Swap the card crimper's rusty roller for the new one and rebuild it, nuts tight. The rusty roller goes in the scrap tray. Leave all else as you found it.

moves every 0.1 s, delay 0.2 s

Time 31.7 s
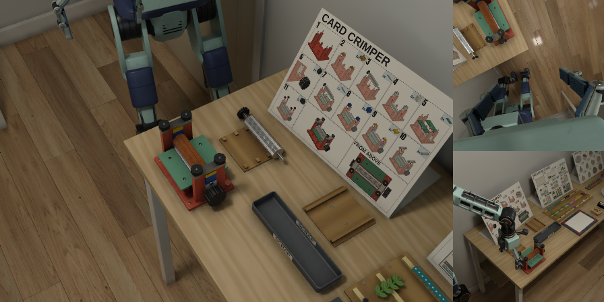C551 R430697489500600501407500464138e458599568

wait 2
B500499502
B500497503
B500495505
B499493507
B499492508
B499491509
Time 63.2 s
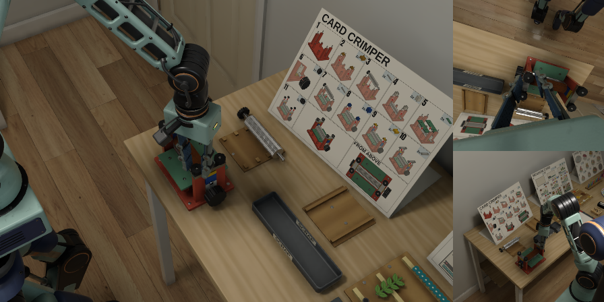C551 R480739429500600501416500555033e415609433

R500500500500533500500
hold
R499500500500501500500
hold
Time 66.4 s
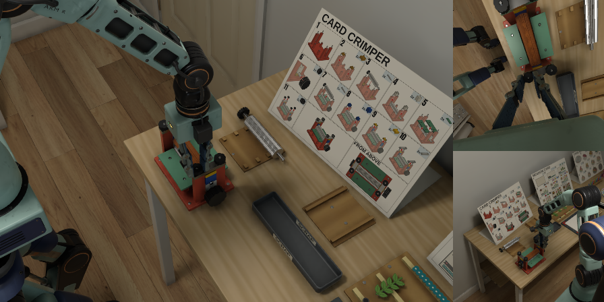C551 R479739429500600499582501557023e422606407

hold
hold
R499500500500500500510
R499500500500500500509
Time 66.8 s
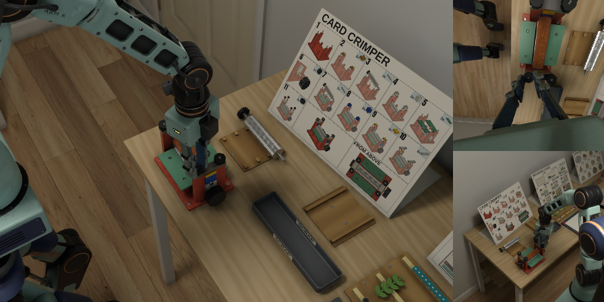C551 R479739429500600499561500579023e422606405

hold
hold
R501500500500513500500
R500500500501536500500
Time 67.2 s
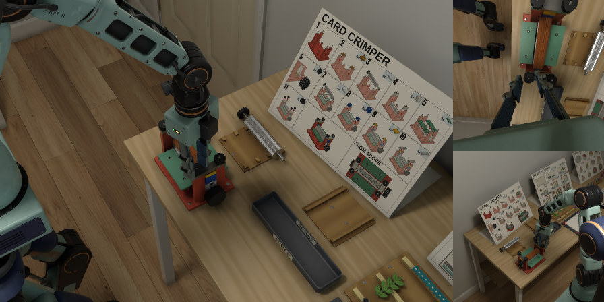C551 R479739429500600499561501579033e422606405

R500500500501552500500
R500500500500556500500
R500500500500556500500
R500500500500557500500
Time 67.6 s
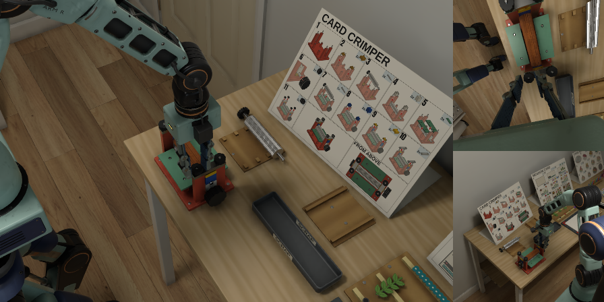C551 R479739429500600500590500543033e421606408

R500500500500555500500
R501500500501556500500
R500500500501556500500
R500500500501557501500
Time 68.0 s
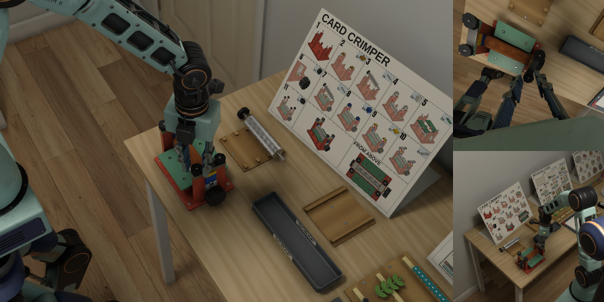C551 R479739429500600499591500459033e420606413

R500500501500556501500
R500500500500557500500
R500500500500556500500
R500500500501556500500
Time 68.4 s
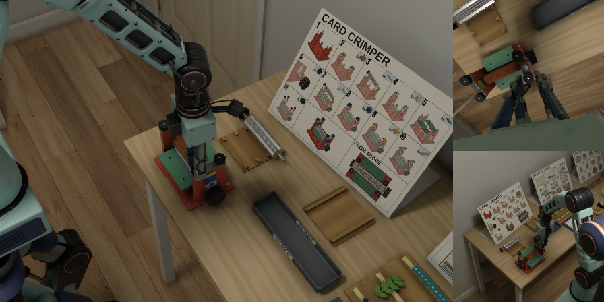C551 R479739429499600500527500404033e419606417

R500500500501556500500
R500500500500557500500
R500500500500556501500
R500500500501556500500
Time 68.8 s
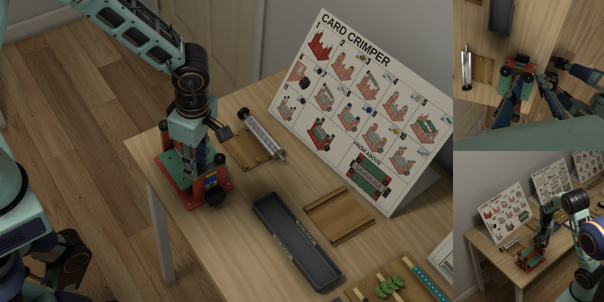C551 R479739429500600501445500417033e418606421

R500500500501556500500
R500500500500556501500
R500501500500556501500
R500501500500556500500
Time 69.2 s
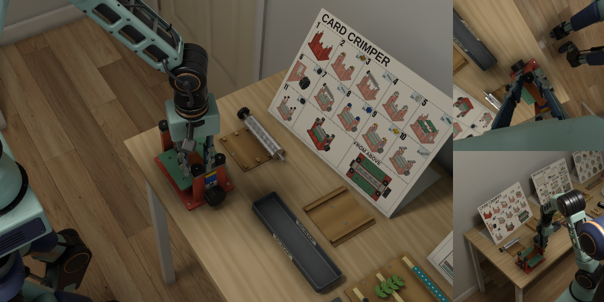C551 R479739429500600501401500488033e416607427

R499500500500543500467
R500500500500520500500
hold
R500500500
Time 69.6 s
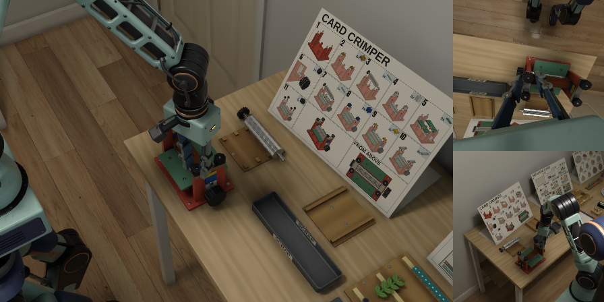C551 R479739429501600501421500562033e415608433

hold
hold
R500500500500487500500
R500500500500464500500
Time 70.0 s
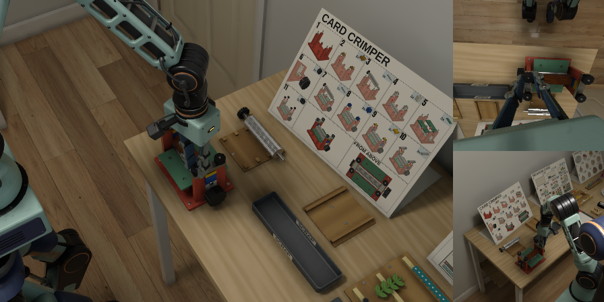C551 R479739428501600501424500565024e415609433

R500500500500449500500
R500499500499445499500
R500499500499443499500
R500499500500443499500
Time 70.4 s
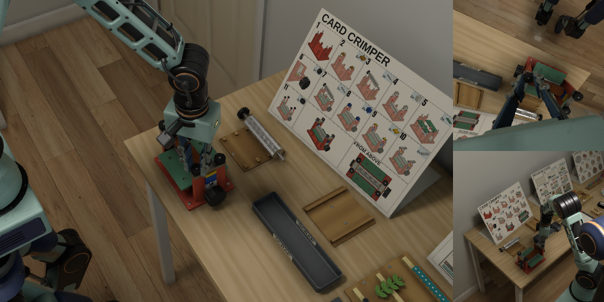C551 R479739429500600501403500524023e416608430

R500499500500444499500
R500499500500444499500
R500499500500442499500
R500499500500444499500
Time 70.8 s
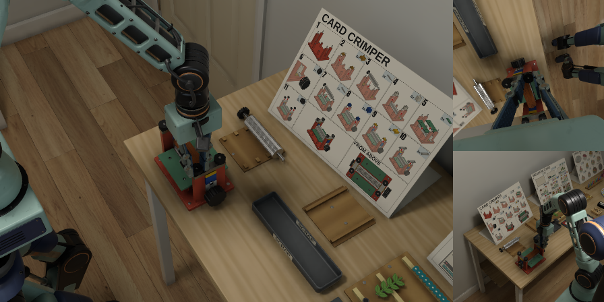C551 R479739429499600500418500442023e417607424

R500499500500445499500
R500498500500444499500
R500498500500444500500
R500498500500443500500
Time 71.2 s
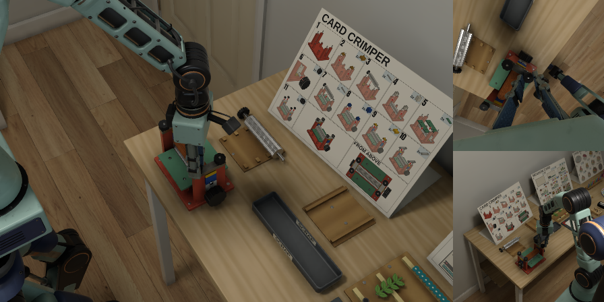C551 R479739429499600500493500400023e418606419

R500498500500443500500
R500498500499443500500
R500498500499444499500
R500498500500443499500
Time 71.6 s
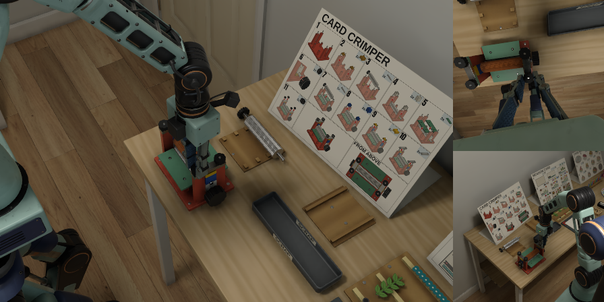C551 R479739429499600500571501430023e420606414

R500498500500444499500
R500498500499443499500
R500498500499444499500
R500498500500443499500
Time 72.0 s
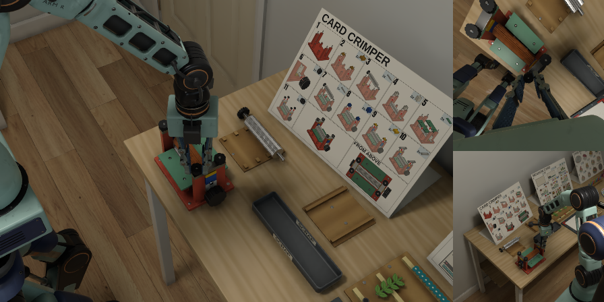C551 R479739429499600499600501509023e421606409

R500499499500456500500
R500500499500479500500
hold
hold
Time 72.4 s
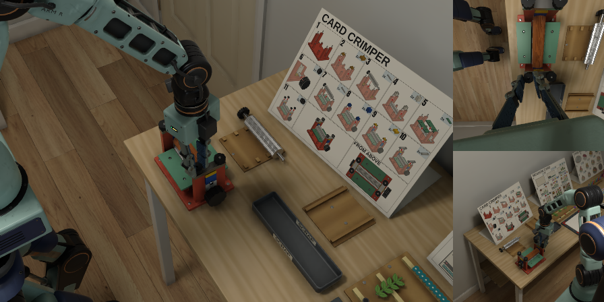C551 R479738429500600499565500576023e421606405

hold
hold
R500501500
hold
R500501500
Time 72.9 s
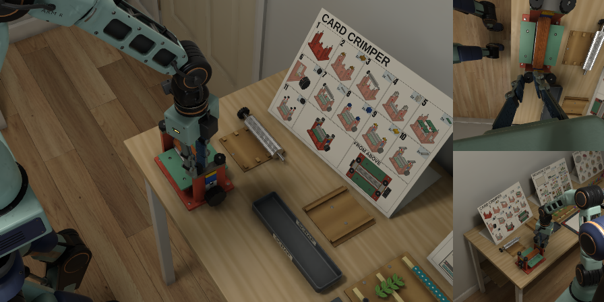C551 R479738429501600500561500579023e421606405

hold
hold
R500492500
R500485500
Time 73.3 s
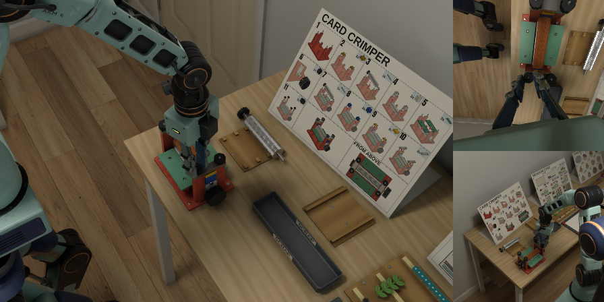C551 R479739429501600500561500579023e421606405

R499487500
R500493499500501500500
R503497496500507501500
R505499491500517501500
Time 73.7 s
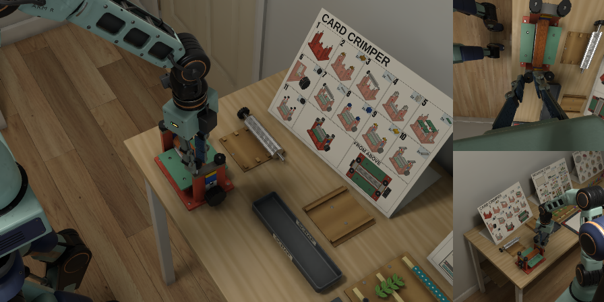C551 R479734429501600500561500579023e418604405

R508501483500531500500
R511501476500544500500
R516500468500552500500
R519501462500554500500
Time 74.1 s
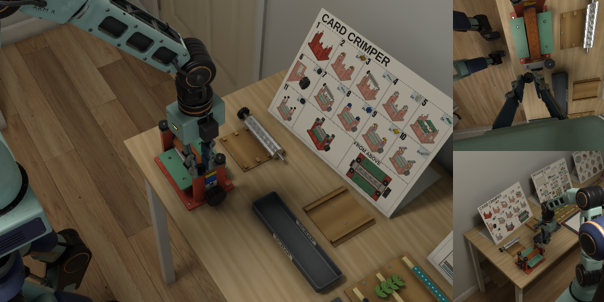C551 R482733423500600499585500553023e418605405

R520508459500554500500
R520518460500553499500
R519529464500554499500
R515537470500551500500
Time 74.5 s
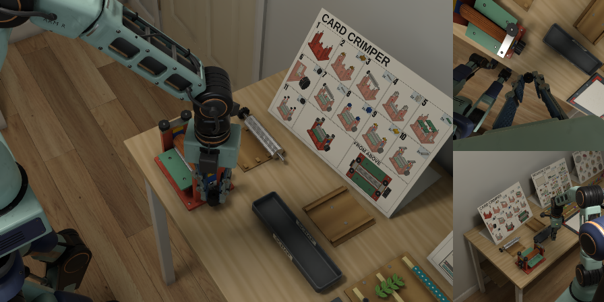C551 R490736407499600500597501474023e423607403

R511540479499539500500
R507540487499526499500
R503539494500513499500
R501536498500504499500
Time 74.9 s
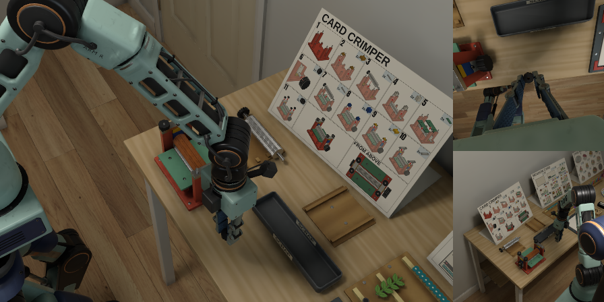C551 R496752395498600500559501419023e437616403

R500530500
R500522501
R500513500
R500506500
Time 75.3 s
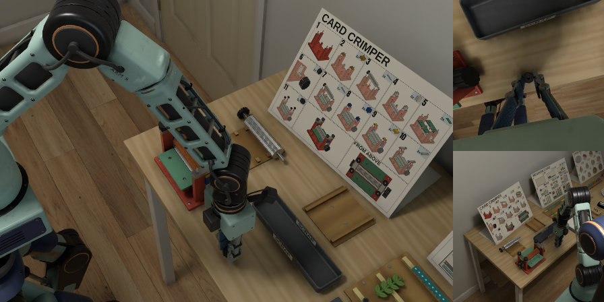C551 R496767394499600500552500415023e446624402

hold
hold
R500500500
hold
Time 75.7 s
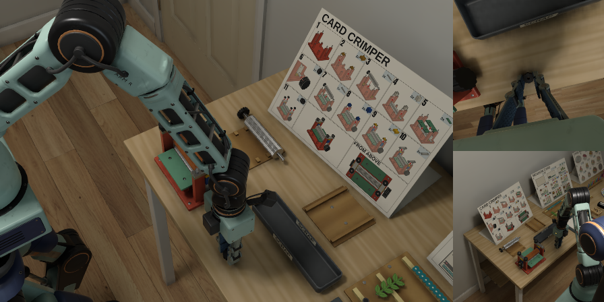C551 R496769394499600500552500415023e448626402

hold
hold
R500500500500500500514
hold
hold
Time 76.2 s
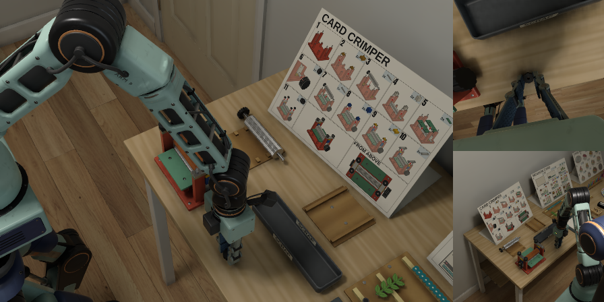C551 R496769394499600500553500415023e448626402

hold
hold
hold
R500493500
R500485500
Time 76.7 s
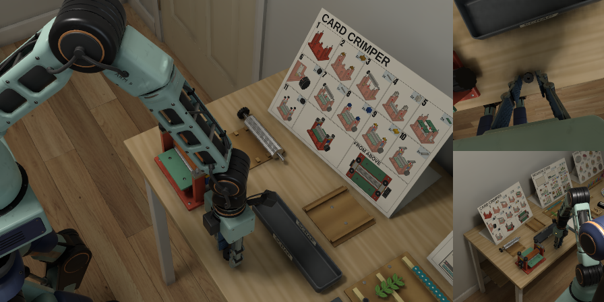C551 R496769394499600500552500415038e448626402

R499473500500500500503
R499464501500501500500
R499458503500508500500
R498459507500518501500
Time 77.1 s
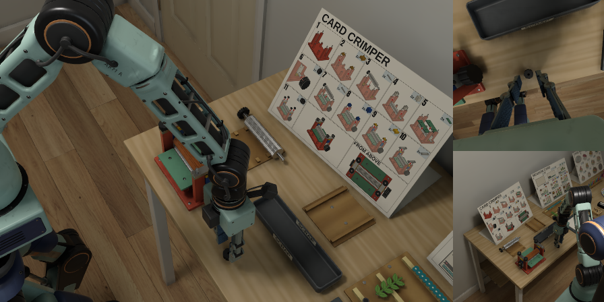C551 R496760394500600500552500415041e444622402

R499461513501532501500
R499462519501545500500
R497469526501552500500
R496479531501554501500
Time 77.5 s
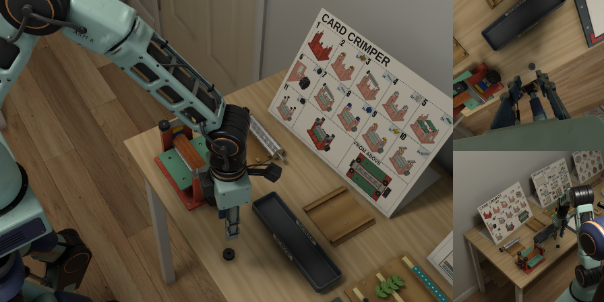C551 R496742398500600500518500402041e433613407

R496490534501554501500
R497497536500555501500
R496501537500556501500
R496501537501556501500
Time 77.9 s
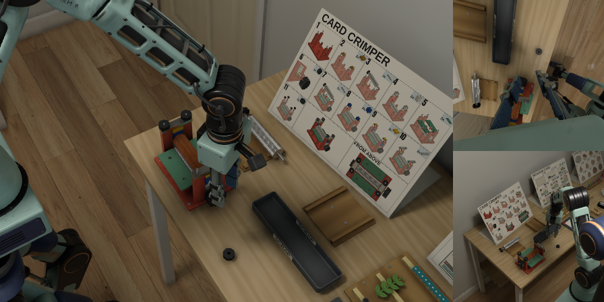C551 R494734412500600501440501420041e425609417

R496500534501555500500
R496500532501555500500
R497501527501553500500
R498501522501550500500
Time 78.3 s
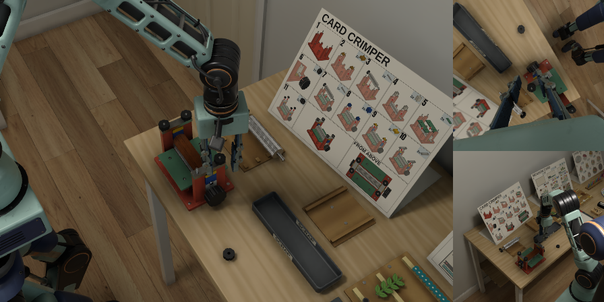C551 R493734427500600500400500493041e423611429

R498500515501537500500
R499500509500524500500
R500500503500511500500
hold
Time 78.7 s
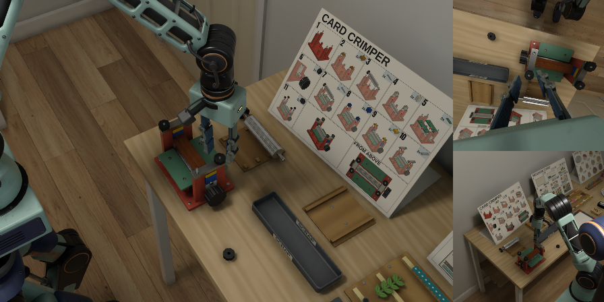C551 R492734436501600501416500554041e419613438

hold
R500500500500500500500
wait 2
R500504500
R500508500
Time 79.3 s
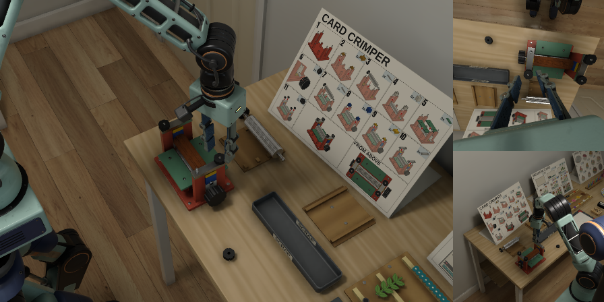C551 R492734436501600500420500560041e419613439

R500511500
R500512500
R500509500
R500506500
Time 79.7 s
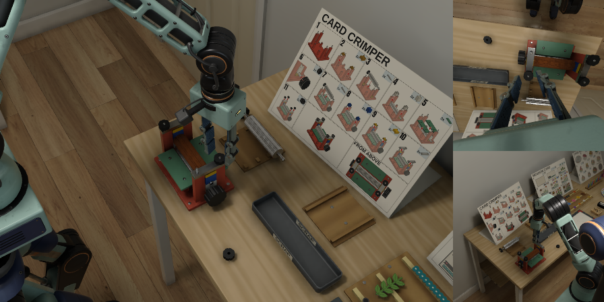C551 R492737436501600500420500560041e421614440

hold
hold
R500500499500500501460
hold
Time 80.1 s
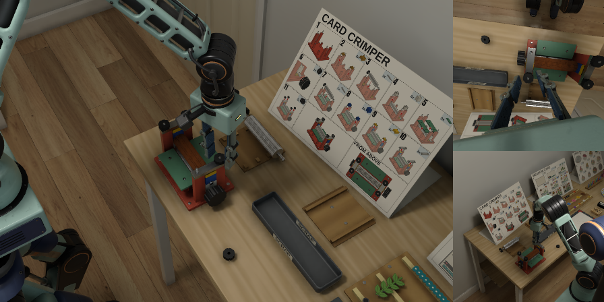C551 R492740436501600500420500560041e422615441

R500500500500500500500
hold
hold
hold
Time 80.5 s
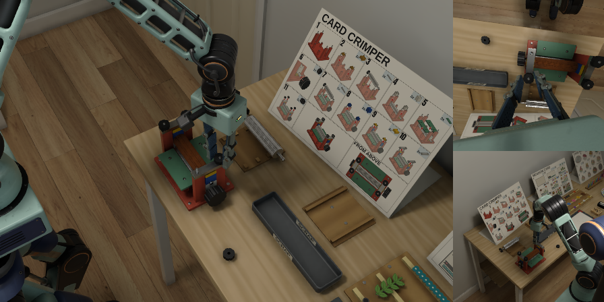C551 R492740436500600500420500560025e422616441

hold
hold
hold
hold
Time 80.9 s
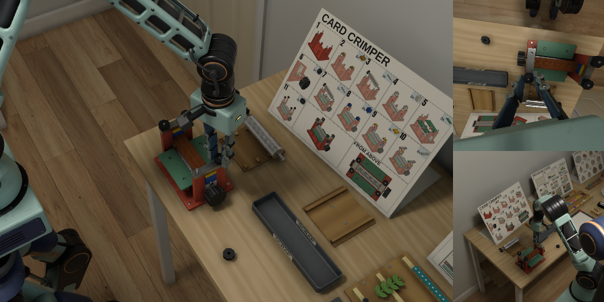C551 R492740436500600500420500560024e422616441

R500499501
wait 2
R500499501500476500500
R500499501500452500500
R500499501500444499500
R500499501500442499500
R500499501500444499500
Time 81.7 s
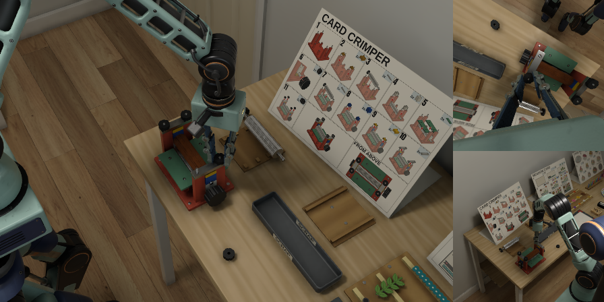C551 R492740436500600500401500517024e423615437

R500499501500444499500
R500499501500444499500
R500499500500444500500
R500499500500443500500
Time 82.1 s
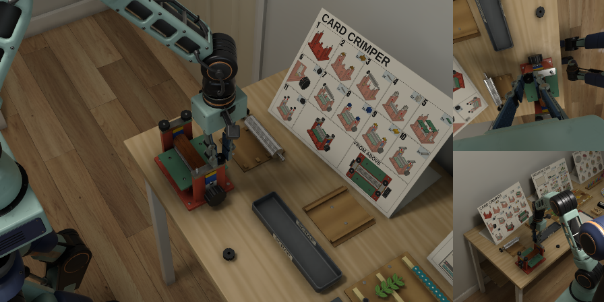C551 R492740436500600500423500436024e425613430

R500499500500443500500
R500499500500443500500
R500499500500445500500
R500499500499443499500
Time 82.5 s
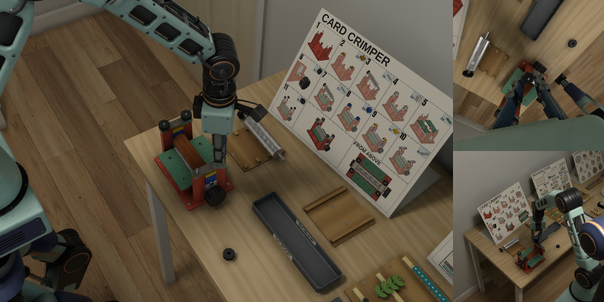C551 R492740436499600500499500400024e427612424

R500499500499443499500
R500499500499443499500
R500499499499443499500
R500499499499443499500
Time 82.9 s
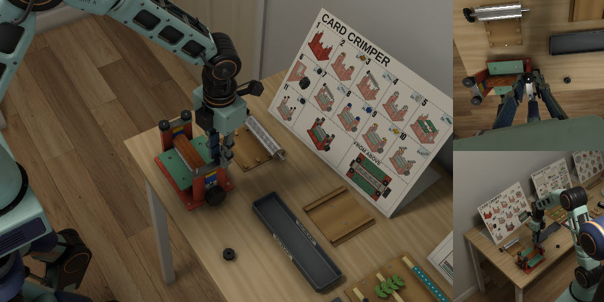C551 R492740436499600500575501434024e429611418

R500499499499442499500
R500499499500443499500
R500499499500443499500
R500499499500443499500
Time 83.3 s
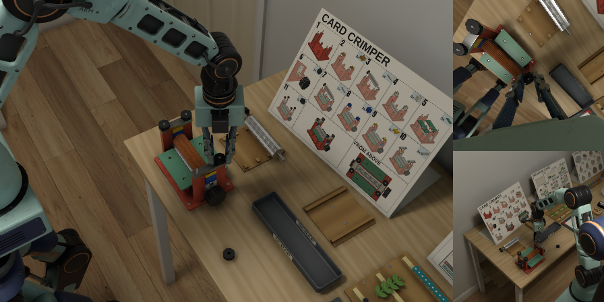C551 R492740436499600499599501515024e431612412

R500499499500448499500
R500499499500468499500
R501499499500489499500
hold
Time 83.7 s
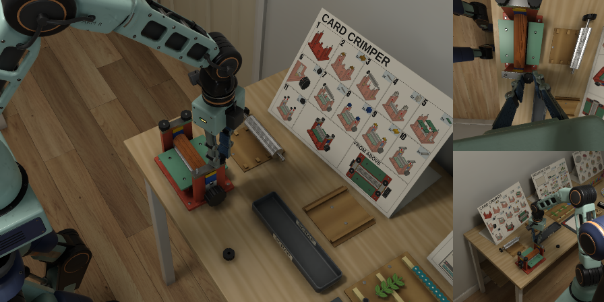C551 R492740436500600500558500581024e432612406

hold
R501499499500501499510
R501499499500501499509
hold
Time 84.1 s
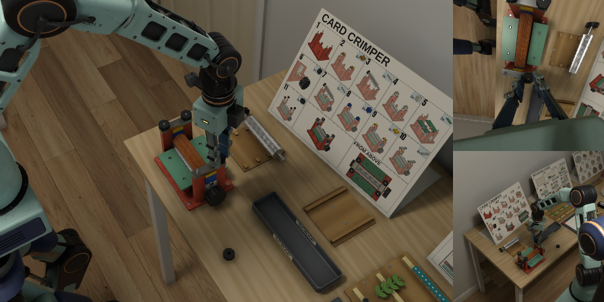C551 R492740436500600499554500584024e433612405

R499500500
R499500500500514500500
R500500500501537500500
R500500501501553500500
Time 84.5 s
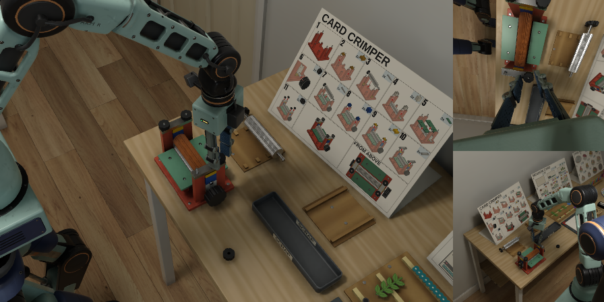C551 R492740436501600499557500582033e432612405

R500500501501558501500
R500500501501560501500
R500500500500558500500
R500500500500558500500
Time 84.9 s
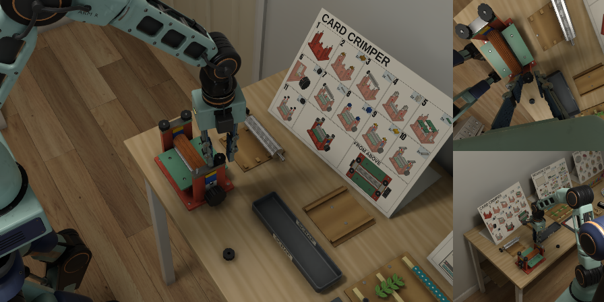C551 R492740436500600500599500516033e431611410

R499500500500559501500
R500500500501559501500
R500500500500559500500
R500500500500558500500
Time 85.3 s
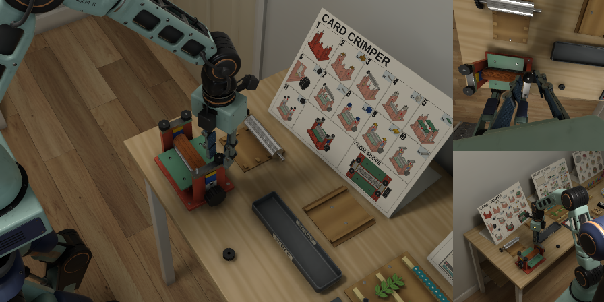C551 R492740436499600500574500433033e429611416

R500500501500558500500
R500500500501558500500
R500500500501558500500
R500500500500559501500
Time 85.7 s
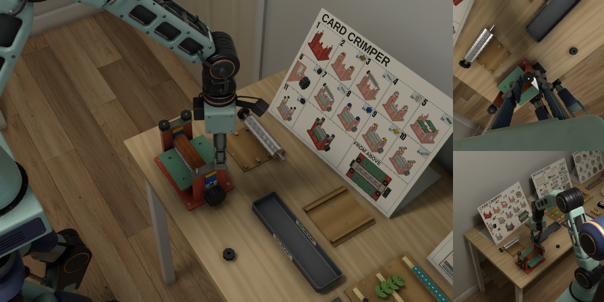C551 R492740436500600500495500400033e427611423

R500500500500558501500
R500500500500559500500
R499500500501559500500
R500501500501558500500
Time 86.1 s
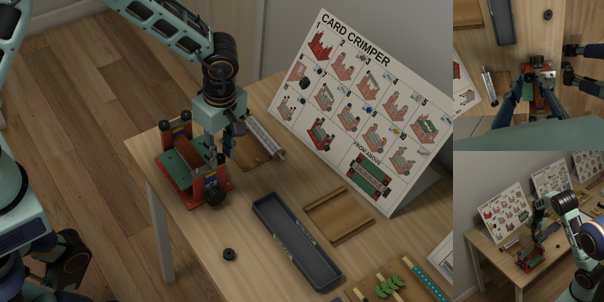C551 R492740436499600500418500442033e425612429

R500501500500558500500
R500500500500558501500e494507522
R500500500500559501500
R500500501500558500500
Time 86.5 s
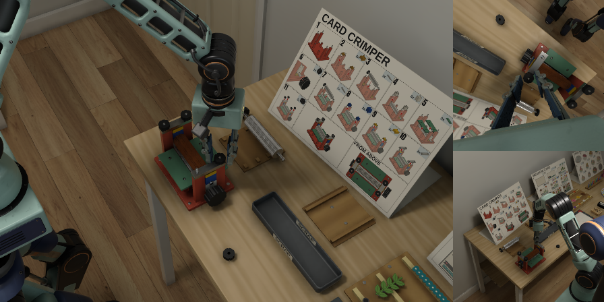C551 R492740436500600501404500528033e423614436

R500500500500557500500
R500500500500545500467
R500501500500522500500
hold
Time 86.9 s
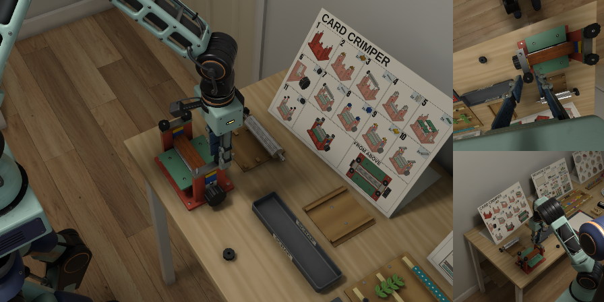C551 R492740436501600500459500591033e421617445

hold
hold
hold
R499500500500486500500
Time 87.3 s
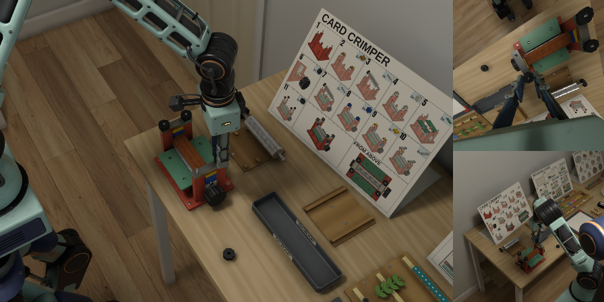C551 R492740436501600500469500595024e420618447

R499500500500463500500
R499500500500447500500
R499500500499441500500
R499500500499441500500
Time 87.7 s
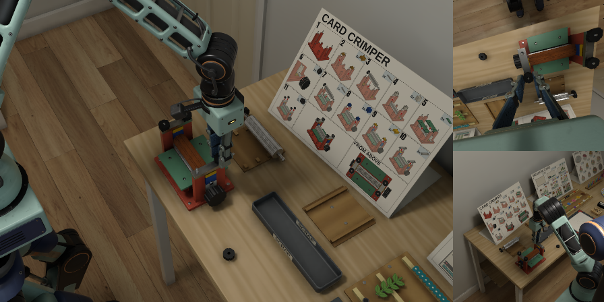C551 R492740436501600501437500578023e421617444

R499500500499441500500
R500500500500441499500
R500500500500441499500
R500500500500441499500
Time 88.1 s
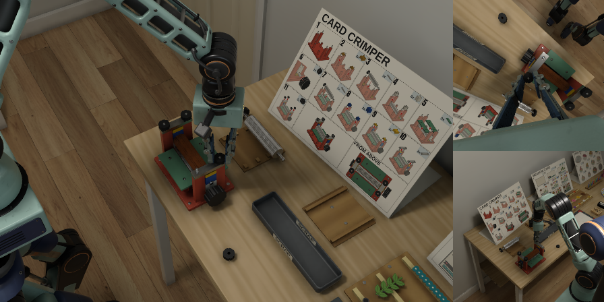C551 R492740436500600500400500499023e423614436

R500499500500441499500
R500499500500441499500
R500499500500442499500
R500499500500442499500
